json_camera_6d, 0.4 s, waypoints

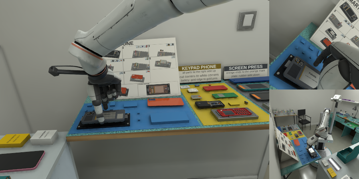R -120 85 671, 9 92 37, -1 -37 93, 52, tips 21 16 177, 21 117 178, 9 62 104, -14 57 89, -30 55 83. Camera 378, -6 -92 -39
{"arm": {"position": [-0.120, 0.085, 0.671], "rotation": [-0.996, 0.084, 0.019, -0.014, -0.371, 0.929], "gripper": 0.052, "thumb": [0.021, 0.016, 0.177], "index": [0.021, 0.117, 0.178], "middle": [0.009, 0.062, 0.104], "ring": [-0.014, 0.057, 0.089], "little": [-0.030, 0.055, 0.083]}}

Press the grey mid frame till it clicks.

{"arm": {"position": [-0.119, 0.078, 0.668], "rotation": [-0.997, 0.074, 0.015, -0.015, -0.384, 0.923], "gripper": 0.052, "thumb": [0.021, 0.016, 0.177], "index": [0.021, 0.116, 0.178], "middle": [0.009, 0.062, 0.106], "ring": [-0.014, 0.057, 0.093], "little": [-0.030, 0.055, 0.085]}}
